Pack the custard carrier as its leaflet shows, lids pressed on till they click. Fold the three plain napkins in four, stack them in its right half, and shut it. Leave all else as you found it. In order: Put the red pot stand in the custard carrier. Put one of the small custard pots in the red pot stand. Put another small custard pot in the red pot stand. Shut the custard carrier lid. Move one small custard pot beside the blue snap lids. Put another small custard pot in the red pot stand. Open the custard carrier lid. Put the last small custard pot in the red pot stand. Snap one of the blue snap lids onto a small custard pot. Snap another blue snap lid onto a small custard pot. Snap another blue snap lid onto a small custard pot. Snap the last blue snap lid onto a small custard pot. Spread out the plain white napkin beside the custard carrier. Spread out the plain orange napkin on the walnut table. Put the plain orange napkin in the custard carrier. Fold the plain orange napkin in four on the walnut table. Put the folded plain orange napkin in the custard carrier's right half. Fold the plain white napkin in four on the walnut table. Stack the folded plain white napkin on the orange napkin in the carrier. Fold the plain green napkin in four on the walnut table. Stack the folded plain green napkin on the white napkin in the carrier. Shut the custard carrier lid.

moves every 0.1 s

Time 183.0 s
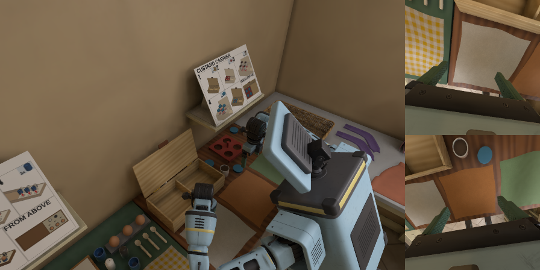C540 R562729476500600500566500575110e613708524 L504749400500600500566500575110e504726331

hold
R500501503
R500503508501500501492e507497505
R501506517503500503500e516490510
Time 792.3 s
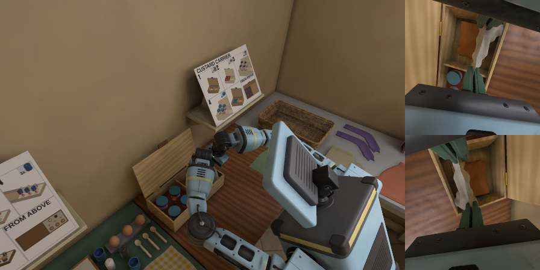C540 R513742478479596516428473564003e600702484 L498742461490595528572527436002e502704370

R508474491 L509474491
R509476490499500499500 L509476491499500499500
R511476489499500498500 L511476489499500498500
R512477487498500498500 L513477487498500498500
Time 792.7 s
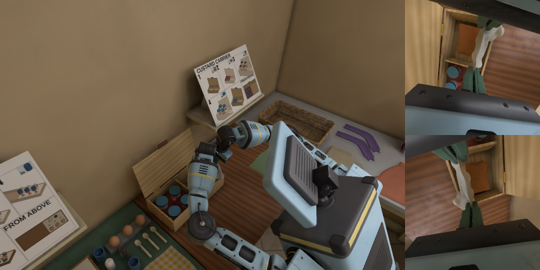C540 R518731473480597515427475564003e602696484 L503732456491596527573525436002e502699368

R514478486498501497500 L514478486498500497500
R515478485497500497500 L515478485497500497500e500487492
R515479483497500497500 L516479484497500497500e500487492
R516480483497500497500 L517480484497501497500e501487494
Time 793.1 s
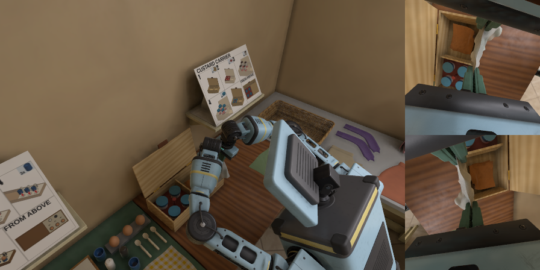C540 R524721466484598511427481565003e603690484 L510722449495597523574519436002e502694365

R518483482497500496500e506484498 L518483482496500496500
R520483482496500495500e507479497 L519483481496500496500
R521484481496500495500e510480498 L520484481496500495500
R520487481496500495500e508482497 L521487481496500495500
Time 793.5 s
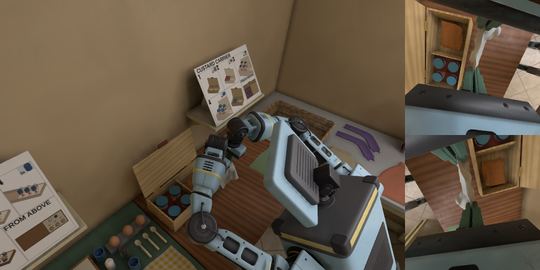C540 R533714458491599506425489566003e607683483 L518715441501598517575510435002e502689362

R518488482496500496500e508483497 L519488482496500496500
R516490484496500496500e508484497 L516490485497500496500e501491495
R512492489497500497500 L512493490497500497500e502490495
R507495494 L507495494498500498500e502492496
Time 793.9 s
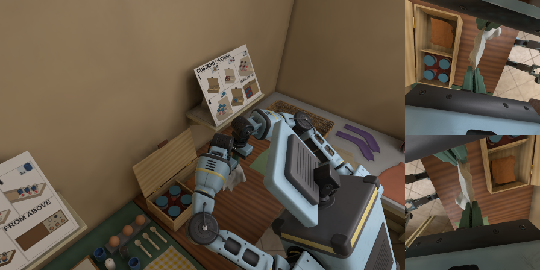C540 R540710452496600502425496566003e610676482 L525711435506599513575504435002e502686359

R503498497499500499500 L503498497e501496497
hold
hold
hold
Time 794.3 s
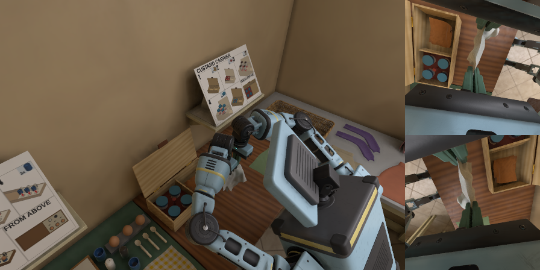C540 R540710452496600501425497566003e610676482 L525710435507599513575503434002e503685359

hold
hold
hold
hold
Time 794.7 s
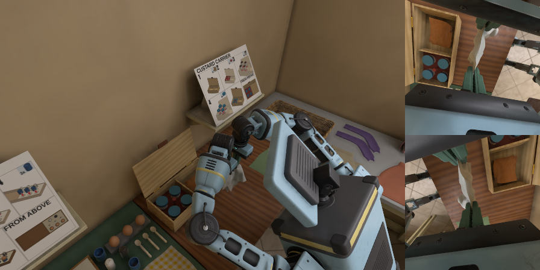C540 R540710452496600501425497566003e610676482 L525710435507599513575503434002e503685359

hold
hold
hold
hold
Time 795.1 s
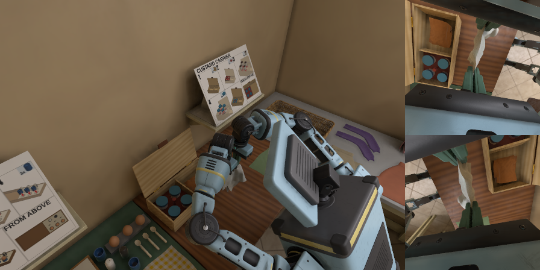C540 R540710452496600501425497566003e610676482 L525710435507599513575503434002e503685359

hold
hold
hold
R500500500500500500504
hold
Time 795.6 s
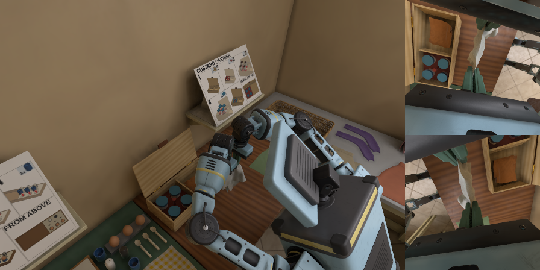C540 R540710452496600501425497566004e610676482 L525710435507599513575503434002e503685359

R500499500500500500511
R501498501 L500499500
R501498501500500501511 L500498500
R503497503499500501500 L500498500
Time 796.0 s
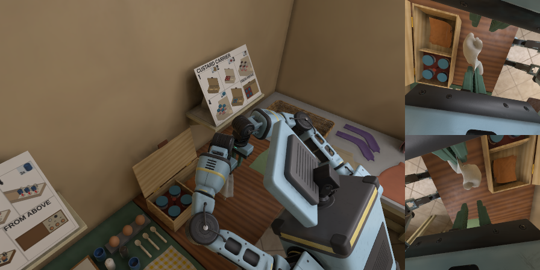C540 R540709452496600501425497566022e611676482 L525710435507599513575503434002e503684359

R504495504497500501507 L500497499
R505494506496500502500 L499496499
R507495507496500502505 L498495498
R508496508495500503500 L499495498
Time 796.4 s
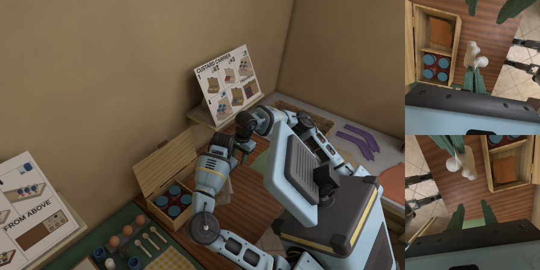C540 R542707454494600497425497566038e614677486 L525709434507599513575503434002e503684358

R508497509493500504500 L499494498
R508500509492500505500 L499493499500500499500
R509504508492500506504 L499492499
R509508508491500507500 L500491498501501499500
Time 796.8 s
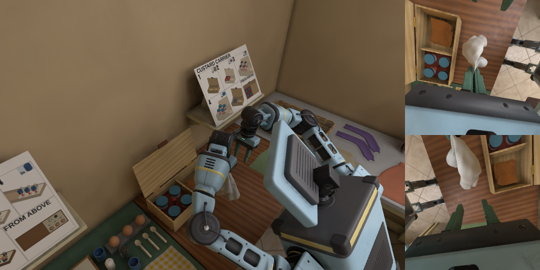C540 R546706458487598486425499566042e622681493 L524706434508599513576503434002e503683358

R509510508490500508500 L500490498501501498500
R509511508490500509500 L500490499501500498500
R509511508490500509500 L501490499501500498500
R509511508490500509500 L501490498
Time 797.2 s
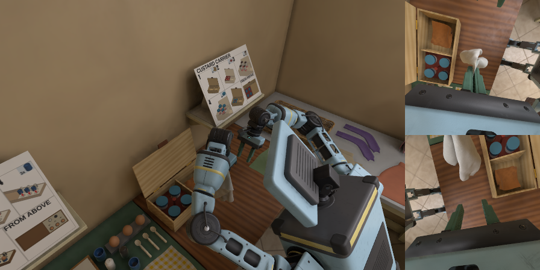C540 R550711462473592470425500567042e633690502 L524701433511598515575502434002e504682358

R509511508490500509503 L500490498500500498500
R508512507490499509500 L500490499
R506514506490499509500 L500490499501500498500
R504515503489500509500 L501491499
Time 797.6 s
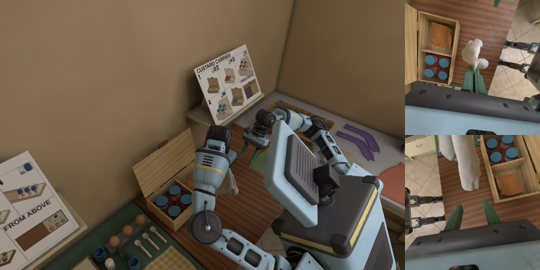C540 R553717465461581457425499566045e645701508 L525696432513598515575500434002e504680358

R502517500489500509500 L501492499501500499500
R500520498489500510500 L501493500501500499500e502494498
R498523496489500510503 L501493500501500499500
R497523495488500510500 L501493500
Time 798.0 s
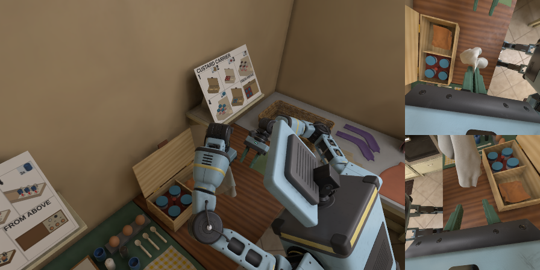C540 R553726465450566444425499566048e654713510 L525693432515598517575500434002e505678357

R497523494488500510500 L501494500501500499500
R497523494489500510500 L501494500
R497522495489500510500 L501494499501500499500
R497523495489500510500 L502493499
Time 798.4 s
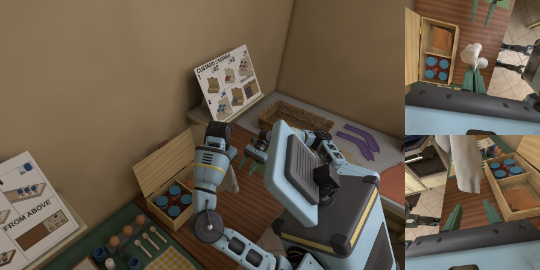C540 R552736462442547434425500566048e660725510 L525690432516597518575500434002e505677357

R497522495489500510500 L501493500501500499500
R498519496490500509500 L501494500
R498516497492500507503 L501496500
R499511498494500505500 L501497500
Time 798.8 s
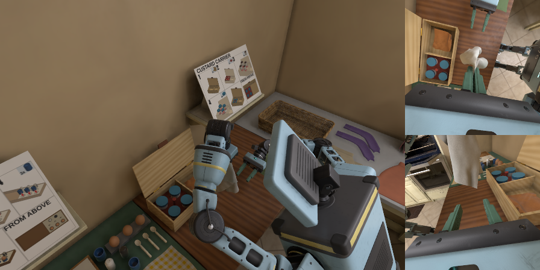C540 R551744461436529428425500566051e663737507 L526688432517597519575500434002e506676358

R499506498496500503500
R499503499 L500499500
R500501500500500501500
hold
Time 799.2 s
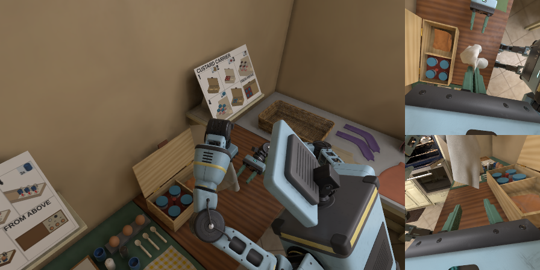C540 R551746460436524427425500566051e663740506 L526687432517597519575500434002e506676358

hold
hold
hold
hold
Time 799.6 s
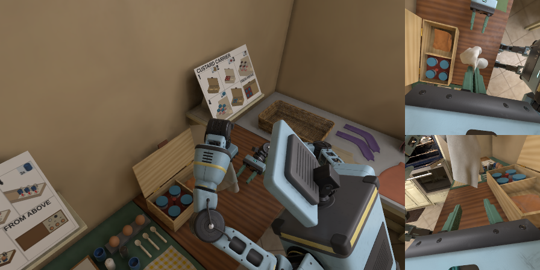C540 R551746460435524428425500566051e664740506 L526687432517597519575500434002e506676358

hold
hold
hold
hold
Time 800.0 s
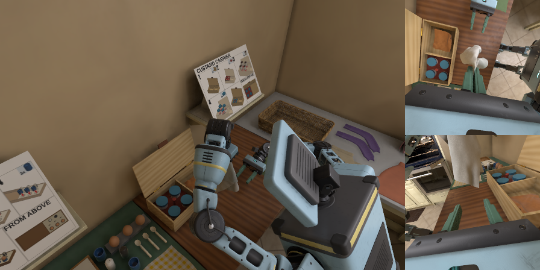C540 R551746460435524428425500566051e663740506 L526687432517597519575500434002e506676358

hold
hold
hold
hold
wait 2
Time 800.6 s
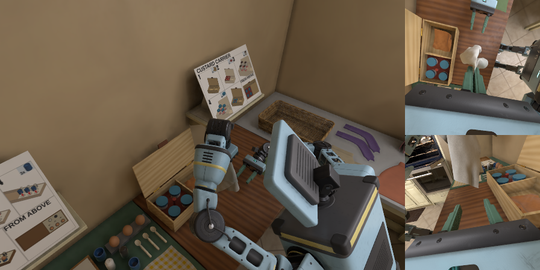C540 R551746460435524428425500566051e663740506 L526687432517597519575500434002e506676358

hold
hold
hold
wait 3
R499500499 L500500500501502500500
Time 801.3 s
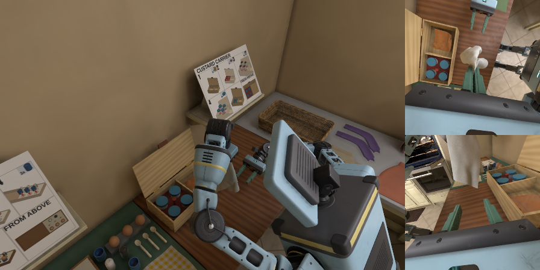C540 R551746460435524428425500566051e663740506 L526687432517597519575500434002e506676358

R499500499500500500497 L500500500501505501500
R499499498 L500500500500508502500
R499499497 L500500500500511504500
R498499496 L500500500501514505500
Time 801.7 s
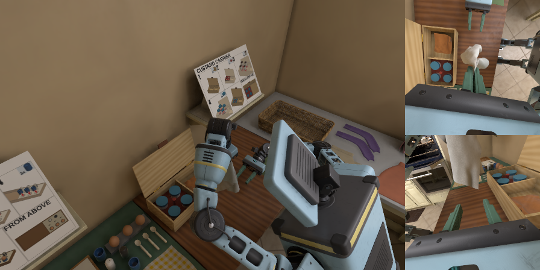C540 R550746459435524428425500566048e663740506 L526687432515597518565504424002e507677359

R498499496 L500500499501517506500
R498499496500499500500 L500500499501518506500
R498499496 L500500500501518506500e502498501
R497499496 L500500501501518507500e504491496
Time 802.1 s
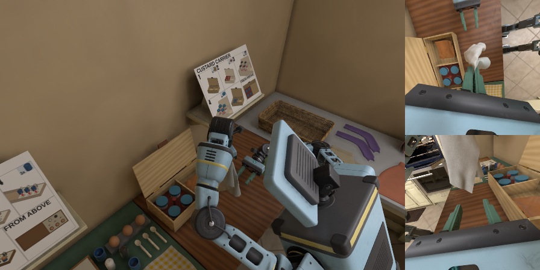C540 R549745457436524427425500566048e661740506 L526687432511598516541510409002e507677360

R497499496500500500497 L500500500501518507500
R498499496 L500500499501518506500e502496499
R498500496 L500500500501518506500
R498499496 L500499500501518506500
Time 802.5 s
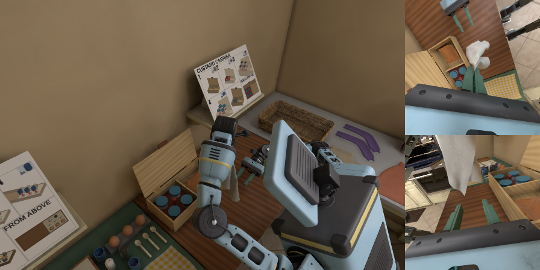C540 R548745455436524427425500566045e660740506 L526687432505599515513514402002e508674360

R498499496 L500500500501518505500
R497499496 L500500500500517505500
R497499495 L500501500500517506500e502497500
R498499496 L500500500500517506500
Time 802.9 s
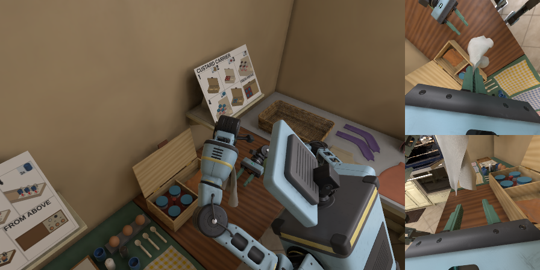C540 R547745454436524427425500566045e659740507 L526687432501599514485514402002e509674361

R498499496 L500499500499517505500e502498500
R498499495 L500500500499518505500e503495500
R498499495500500500497 L500500500499518505500e504492496
R498499496 L500500500499517505500
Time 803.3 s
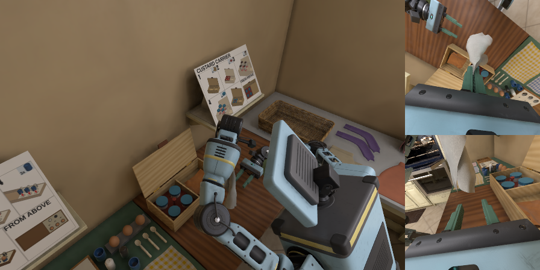C540 R546744452436524427425500566042e657740507 L526687432498599513461511409002e510672360

R497499496 L500500500500517505500
R497500497 L500501501500515504500
R498500497 L500500500500512503500e500498498
L500500500500509503500
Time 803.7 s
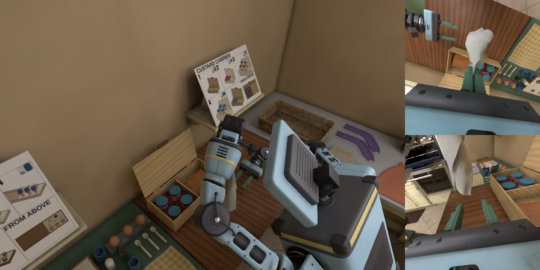C540 R545744450436524427425500566042e656739507 L526687432495599514441508420002e510672360

R500499499 L500499500500505502500
R500500499
L500500500500501500500
hold
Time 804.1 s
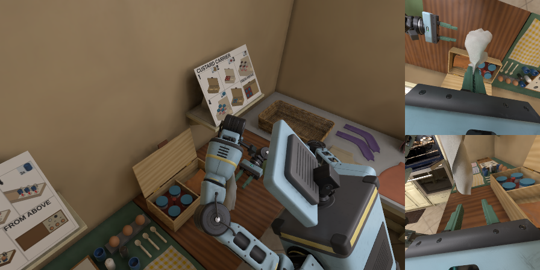C540 R545744450436524427425500566042e656739507 L526687432494599514436507423002e510671360

hold
hold
hold
hold
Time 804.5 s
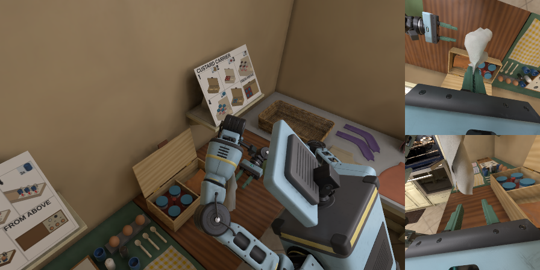C540 R545744450436524427425500566042e656739507 L526687432494599514436507423002e510672360

hold
hold
hold
hold
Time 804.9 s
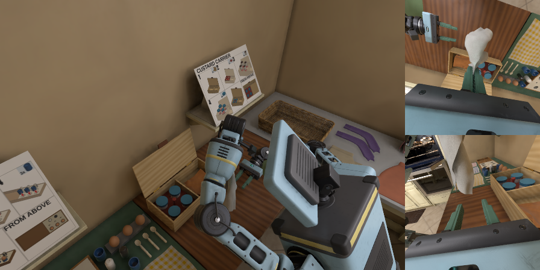C540 R545744450436524427425500566042e656739507 L526687432494599514436507423002e510672360

hold
hold
hold
hold
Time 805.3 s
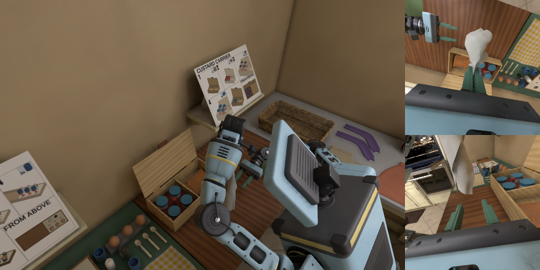C540 R545744450436524427425500566042e656739507 L526687432494599514436507423002e510672360

R501501498499500500500
R503501494498500501500
R506502489497500502500
R507502485497500503497
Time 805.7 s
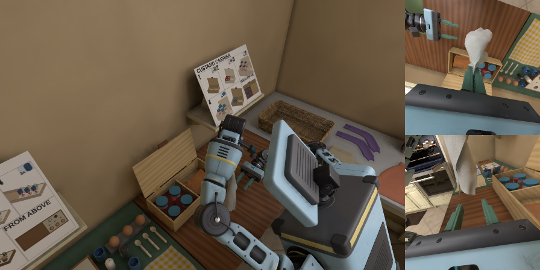C540 R547745446436520426425501566041e657741506 L526687432494599514436507423002e510672360

R507503480496500504500
R506503477494500505500
R502503476494500505500
R497503476495500505500
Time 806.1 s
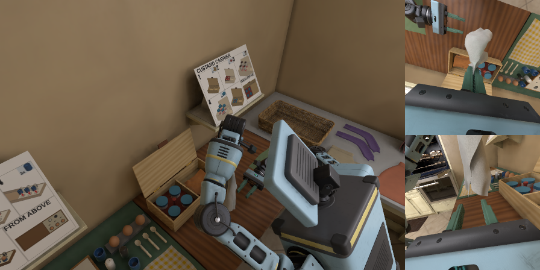C540 R548746436434510425425500566039e658747504 L526687432494599514436507423002e510672360

R492503475495500504500
R488502477496500503500
R487501481498500502500
R488501485
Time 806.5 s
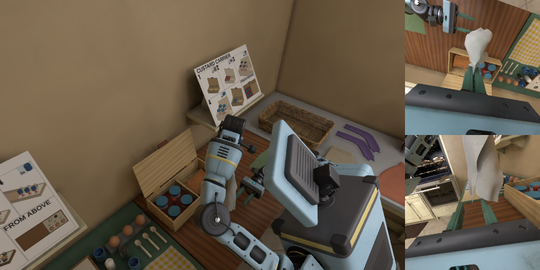C540 R543747427434504425425500566039e651752501 L526687432494599514436507423002e510672360

R491501490
R495501494
R498500497
hold
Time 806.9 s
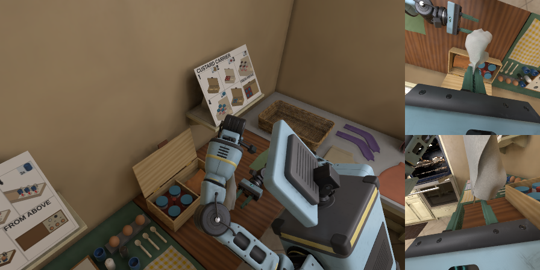C540 R541747424434504425425500566039e647752501 L526687432494599514436507423002e510672360

R500500500
hold
hold
hold
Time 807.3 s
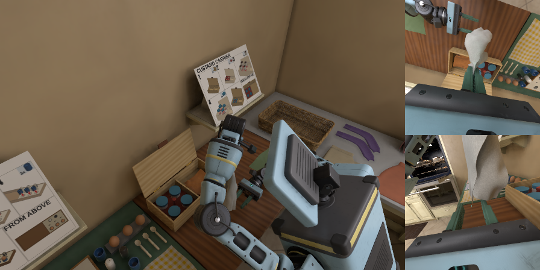C540 R541747424434504425425500566039e647752501 L526687432494599514436507423002e510672360

hold
hold
hold
hold
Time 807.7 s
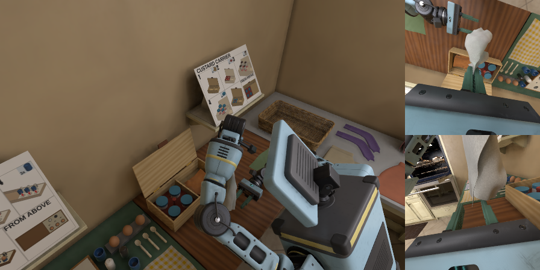C540 R541747424434504425425500566039e647752501 L526687432494599514436507423002e510672360

hold
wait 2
R498500497500500500497
R495500494500500500495
R492500492
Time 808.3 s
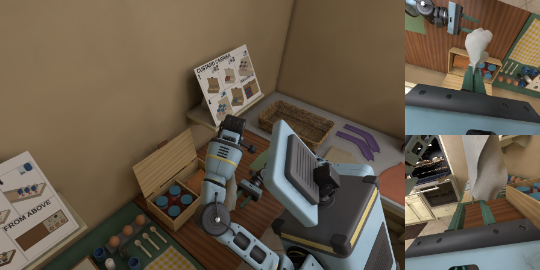C540 R540747423434504425425500566034e645751501 L526687432494599514436507423002e510672360

R490500490500500501493
R490500488
R490500489500500500493
R492501491
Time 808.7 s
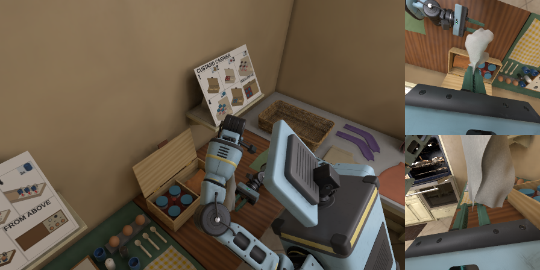C540 R536747418434503425425500566020e639751500 L526687432494599514436507423002e510672360

R494500494
hold
R500500499
R500500500
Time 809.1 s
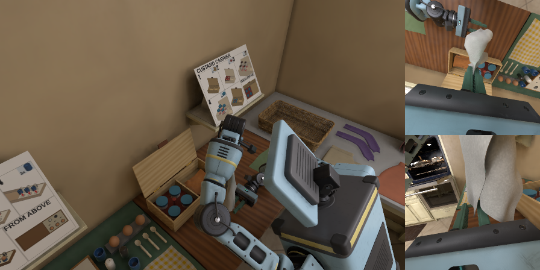C540 R534747417434503425425500566020e636750499 L526687432494599514436507423002e510672360

hold
R500500500500500500480
hold
hold
